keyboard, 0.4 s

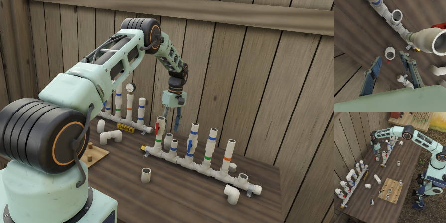R 70 453 916, 1 100 -1, -84 0 -54, 62. Base. Camera 564, 5 37 93, 99 -12 0

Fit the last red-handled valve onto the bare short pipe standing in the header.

> d1 f56 w1 i1 j1
